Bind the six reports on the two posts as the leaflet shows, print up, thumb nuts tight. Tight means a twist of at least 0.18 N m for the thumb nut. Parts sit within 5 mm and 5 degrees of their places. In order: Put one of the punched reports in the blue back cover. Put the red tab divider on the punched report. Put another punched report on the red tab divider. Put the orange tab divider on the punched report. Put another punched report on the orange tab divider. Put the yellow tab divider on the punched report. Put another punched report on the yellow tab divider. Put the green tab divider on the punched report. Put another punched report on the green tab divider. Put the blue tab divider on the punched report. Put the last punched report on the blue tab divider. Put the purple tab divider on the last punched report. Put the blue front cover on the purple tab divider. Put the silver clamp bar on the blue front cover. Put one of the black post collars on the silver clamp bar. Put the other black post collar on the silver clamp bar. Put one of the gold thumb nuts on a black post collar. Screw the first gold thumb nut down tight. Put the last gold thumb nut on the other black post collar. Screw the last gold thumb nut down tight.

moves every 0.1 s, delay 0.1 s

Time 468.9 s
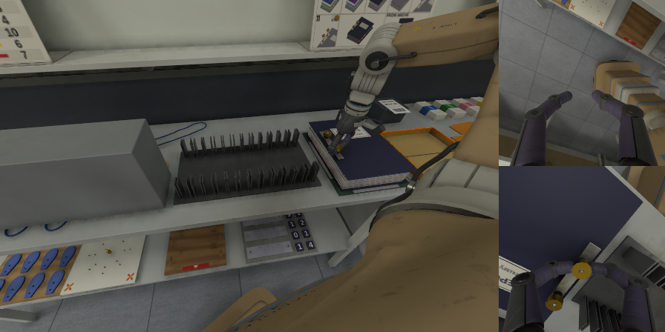C546 R571604367500600500412500452019t500482629i500517630e598513324 L374565226500600500580500560030t500524646i500477647e389493174 E463546

R500499500500560501500e501504501
R501499500500559500500
R501499500499559500500e498501502
R501499500500560501500e498498501
R501499499500560501500
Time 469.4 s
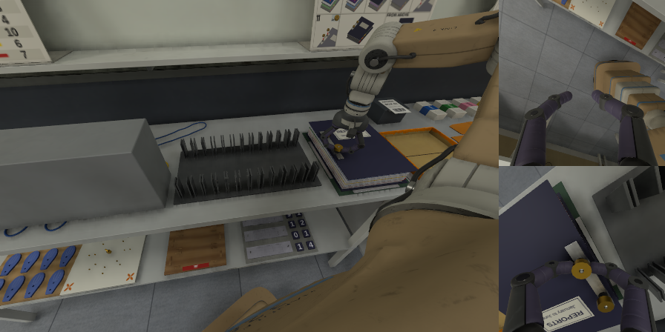C546 R571604367500600500412500548019t500481629i500517630e599515325 L374565226500600500580500560030t500524646i500477647e389493174 E463546

R501499499500560500500e498499501
R501499499500555500500
R501499499500534500500
R501499499500513501500
hold
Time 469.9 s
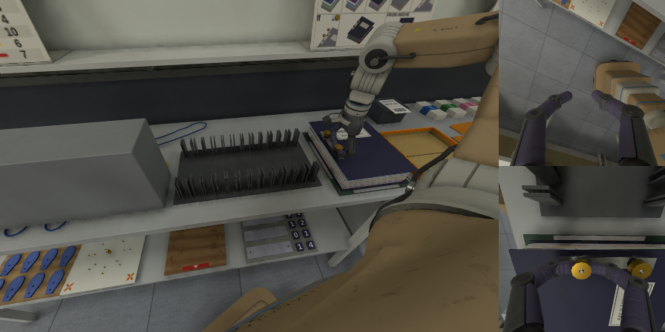C546 R571604367500600500490500600019t500481629i500517630e600515324 L374565226500600500580500560030t500524646i500477647e389493174 E463546

hold
R501499499500499500500t500507496i500486493
R501499499500494500500t500503499i500495498
R501499499500475499500t500499500i500501500
R501499499500454499500t500497500i500503500
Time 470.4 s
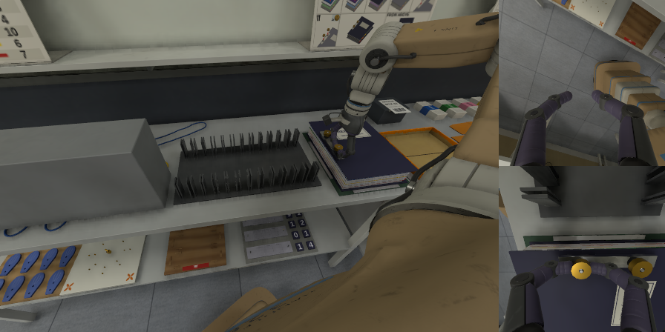C546 R571604367500600500482500598020t500480629i500517630e599514325 L374565226500600500580500560030t500524646i500477647e389493174 E463546

R500499499500445500500t500495500i500505500
R500498499500443501500t500495500i500506500
R500498498501442500500i500505500e493487499
R500498498501442500500t500500501i500502500
R500498499500443500500
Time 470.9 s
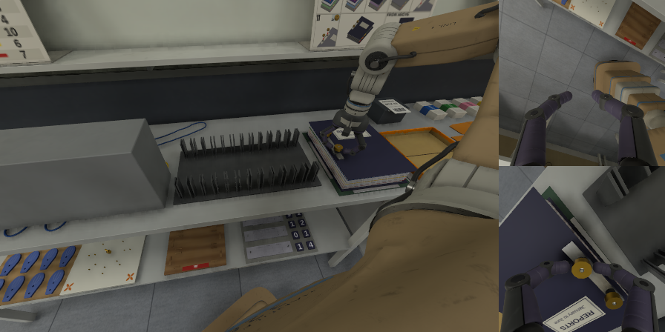C546 R571604367500600500406500534034t500474630i500524631e596509324 L374565226500600500580500560030t500524646i500477647e389493174 E463546

R500498499500443500500
R500498499501442500500
R500498499501442500500
R501498498500442499500
R500499498500446499500
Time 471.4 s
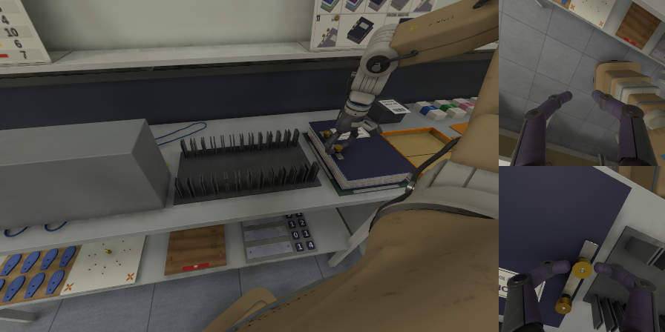C546 R571604367500600500426500433032t500476630i500525631e591503324 L374565226500600500580500560030t500524646i500477647e389493174 E463546

R500499499501467500500
hold
R500498499500498500500
hold
hold
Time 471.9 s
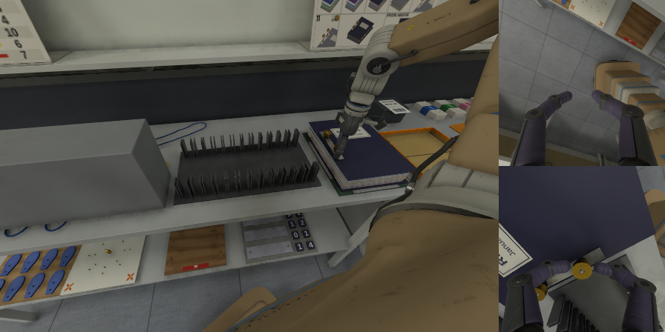C546 R571604367500600500459500409032t500476630i500524631e590502324 L374565226500600500580500560030t500524646i500477647e389493174 E463546

R500496499
R500495499
hold
hold
hold
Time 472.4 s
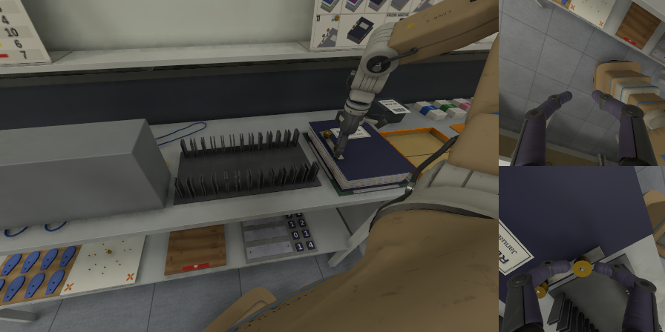C546 R571603367500600500459500409032t500476630i500524631e590502323 L374565226500600500580500560030t500524646i500477647e389493174 E463546

R500498499500501501500t500506500i500495500
R500498498500503501500
R501498498500508500500i500495500
R501499499500513500500t500497500i500495500
R500499499500516500500i500498500
R500498499500516500500t500503498i500493497
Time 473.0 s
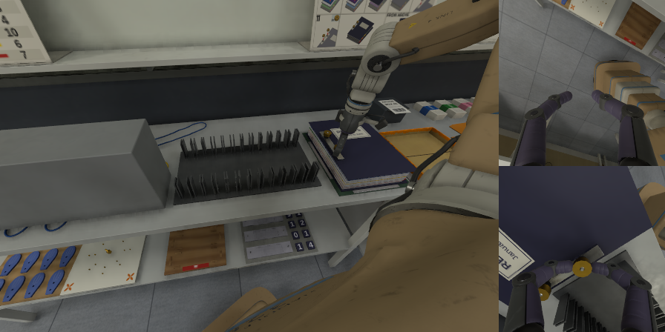C546 R571603367499600500449500414023t500480631i500520631e591502323 L374565226500600500580500560030t500524646i500477647e389493174 E463546

R500498499500516500500t500509495i500486492
R500499500500516500500t500513493i500481488
R500498500500516500500t500511494i500482489
R501498500500516500500t500512495i500481490
R500498499501516500500
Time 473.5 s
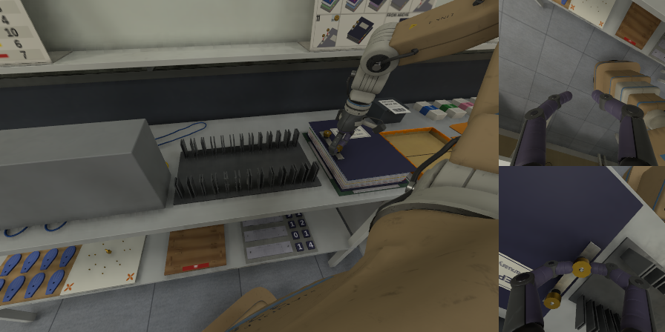C546 R571604367499600500424499435020t500481629i500517629e593504324 L374565226500600500580500560030t500524646i500477647e389493174 E463546

R500497499501516500500
R500498499500512500500t500511494
R500498499499508500500
R500498499500505500500
R500498499500505500500
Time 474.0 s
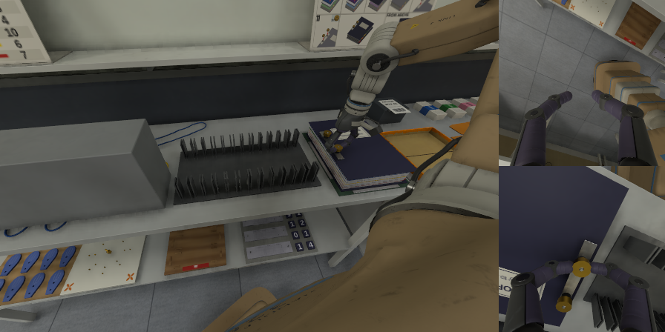C546 R571603367500600500412500452020t500481629i500517630e593505323 L374565226500600500580500560030t500524646i500477647e389493174 E463546

R501498499500506500500e496498501
R501498499500506500500
R500498499500506500500
R500498499500506500500
R500498499500505500500
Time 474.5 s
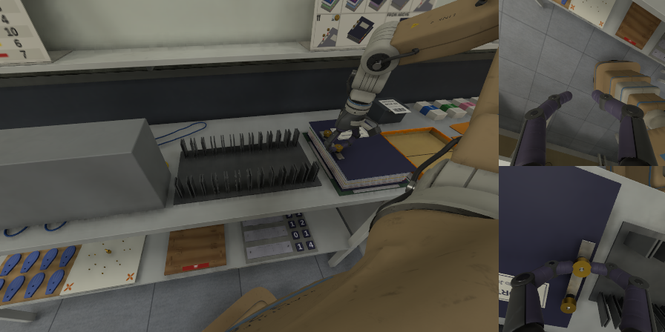C546 R571603367500600500408500461020t500481629i500517630e593505323 L374565226500600500580500560030t500524646i500477647e389493174 E463546

R500498499500505500500
R500498499500506500500
R500498499500506500500
R500498499500506500500
R501498499500506500500
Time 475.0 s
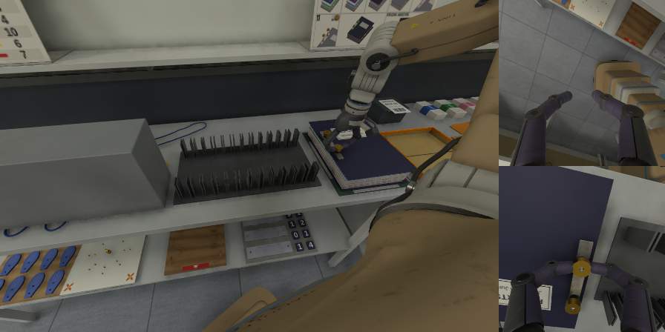C546 R571603367500600500404500471020t500481629i500517630e594505323 L374565226500600500580500560030t500524646i500477647e389493174 E463546

R501498499500506500500
R500498499500506500500
R500498499500506500500
R500498499500506500500
R500498499500510500500
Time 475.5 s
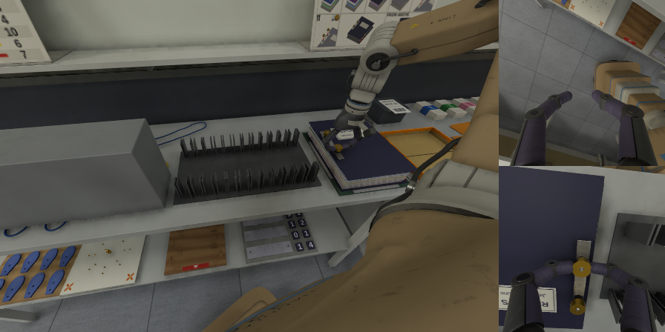C546 R571603367500600500402500481020t500481629i500518630e594506324 L374565226500600500580500560030t500524646i500477647e389493174 E463546

R500498499500514500500
R501498499500516500500
R501498499501517500500
R500498499501516500500
R500498499500515500500
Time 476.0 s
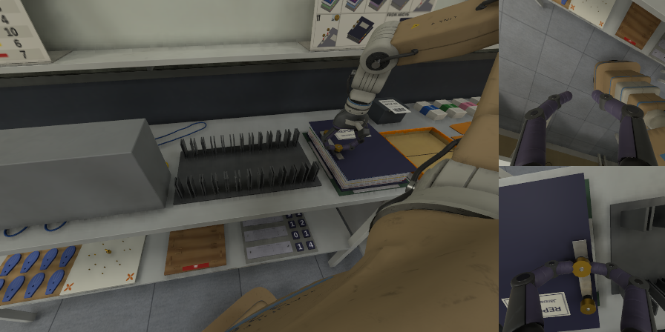C546 R571603367500600501400500507020t500481629i500518630e596508323 L374565226500600500580500560030t500524646i500477647e389493174 E463546

R500498499500510500500
hold
hold
R501498499500507500500
R501498499500514500500
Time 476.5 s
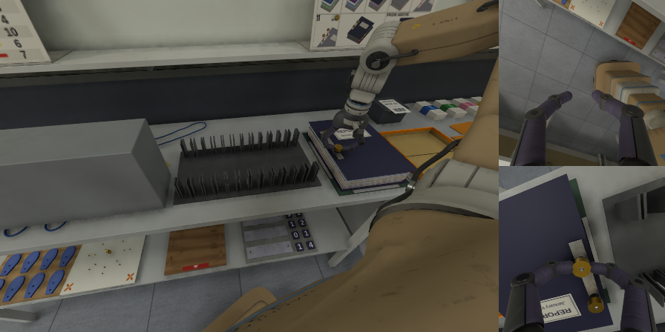C546 R571603367500600501402500518020t500481629i500518630e596508324 L374565226500600500580500560030t500524646i500477647e389493174 E463546

R500498499500517500500
R500498499500517501500
R501498499500516501500
R501498499500516500500
R500498499500517500500
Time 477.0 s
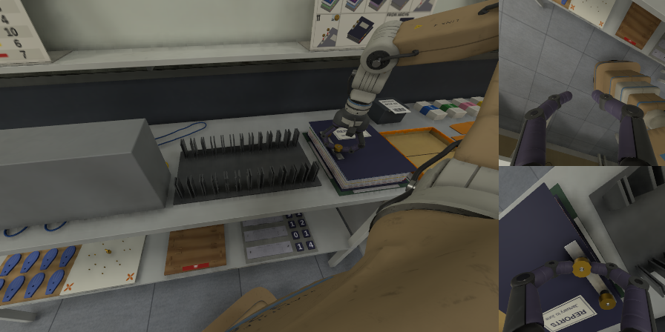C546 R571603367499600500412499547020t500481629i500518630e597510324 L374565226500600500580500560030t500524646i500477647e389493174 E463546

R500498499500517500500
R500498499500517500500
R500498499500517500500
R500498499500517500500
R501498499500515500500
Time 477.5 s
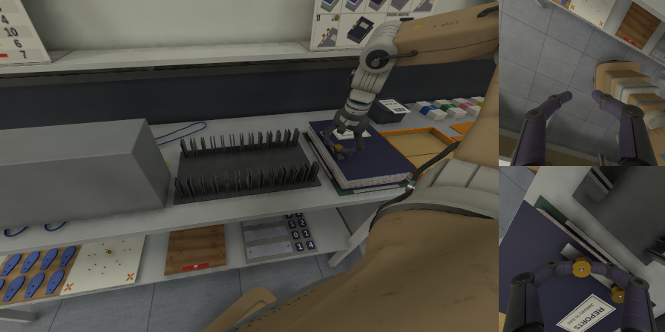C546 R571603367500600500431500572020t500481629i500518630e598512324 L374565226500600500580500560030t500524646i500477647e389493174 E463546

R501498499500509500500
R500498499500504500500
R500498499500500500500
hold
hold
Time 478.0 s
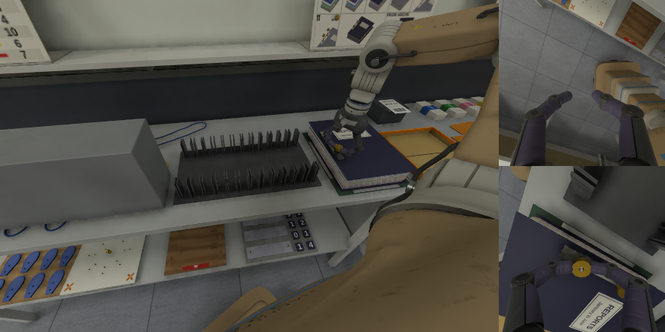C546 R571603367500600500438500578020t500481629i500518630e598512324 L374565226500600500580500560030t500524646i500477647e389493174 E463546

hold
hold
R501498499500498500500t500510495i500483491
R501498499500495500500t500504498i500492497
R500498499500494500500t500499500i500500501
R500498498500494500500t500497500i500503500
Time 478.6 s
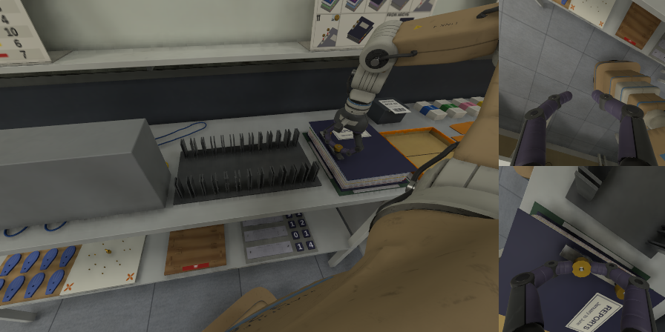C546 R571603367500600500435500576020t500481630i500518630e598512324 L374565226500600500580500560030t500524646i500477647e389493174 E463546

R501499498t500496500i500505500
hold
hold
Ri500502500
R500496499
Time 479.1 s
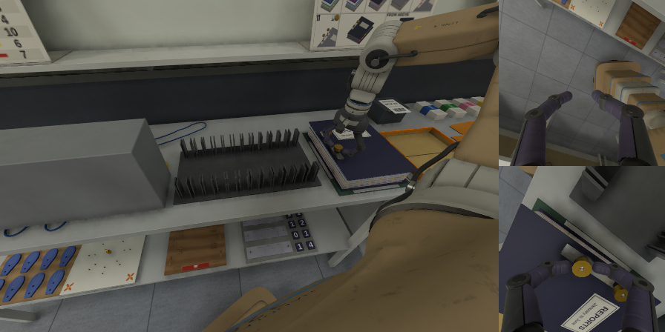C546 R571603367500600500431500572030t500476630i500523631e598511324 L374565226500600500580500560030t500524646i500477647e389493174 E463546

R500486499
R499475497
R496471490
R492471482e499478486
R489472473e500477482
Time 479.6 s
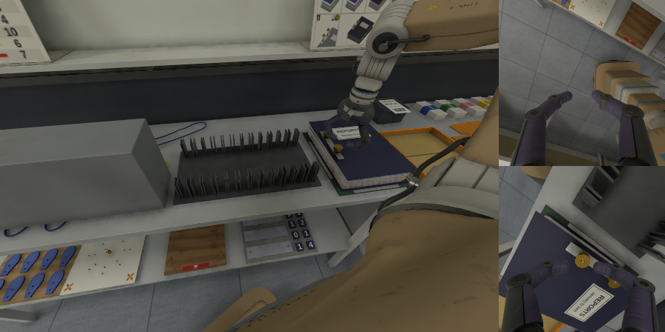C546 R570594365500600501431499572032t500476630i500524631e598507321 L374565226500600500580500560030t500524646i500477647e389493174 E463546

R485471466e501476479
R484471463e500476477
R484471463e500479478
R483472463e501484479
R484474466
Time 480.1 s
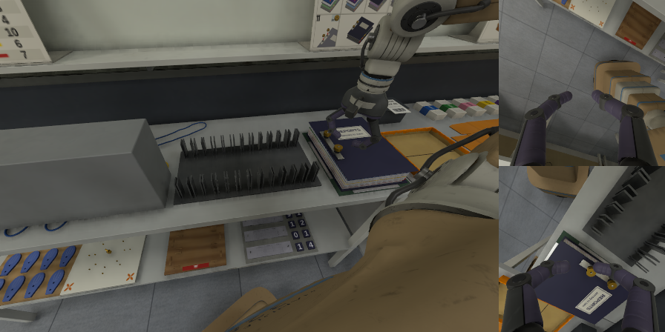C546 R562579347500600501431499572032t500476630i500524631e599495309 L374565226500600500580500560030t500524646i500477647e389493174 E463546

R491484479499499500500
R497494492
hold
hold
hold
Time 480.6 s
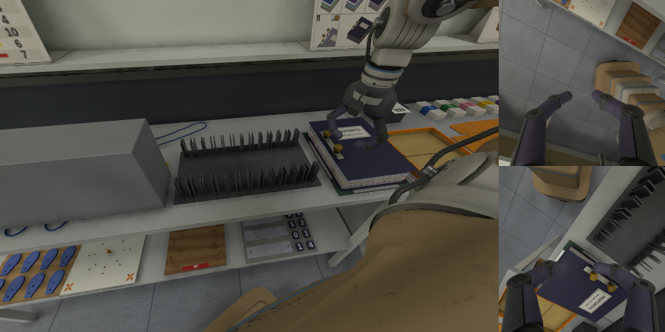C546 R559573340500600501430500572032t500476630i500524631e600491304 L374565226500600500580500560030t500524646i500477647e389493174 E463546

hold
hold
R499499499
hold
hold
hold
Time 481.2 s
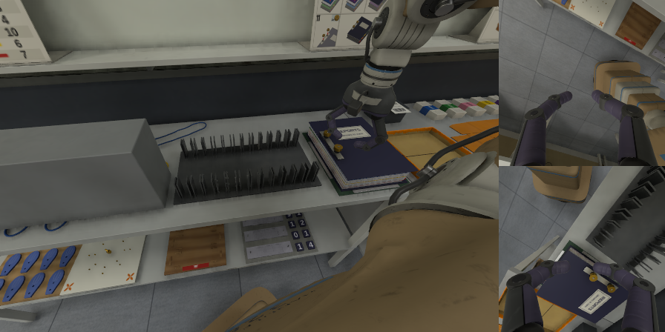C546 R558573340500600500430500572032t500476630i500524631e599491304 L374565226500600500580500560030t500524646i500477647e389493174 E463546

hold
hold
hold
hold
hold
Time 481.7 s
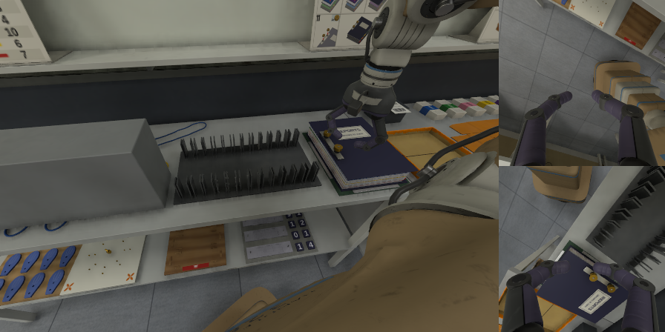C546 R558573340500600500430500572032t500476630i500524631e599492304 L374565226500600500580500560030t500524646i500477647e389493174 E463546

hold
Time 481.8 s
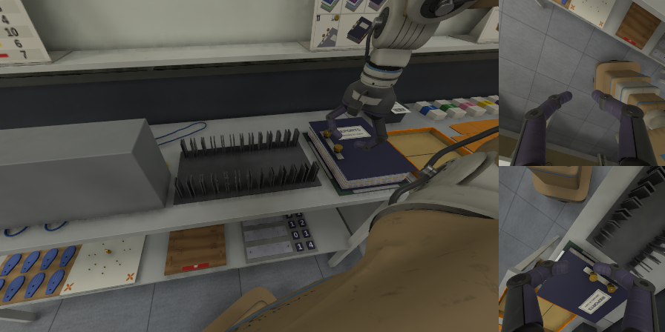C546 R558573340500600500430500572032t500476630i500524631e599492304 L374565226500600500580500560030t500524646i500477647e389493174 E463546

hold
hold
hold
hold
hold
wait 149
done
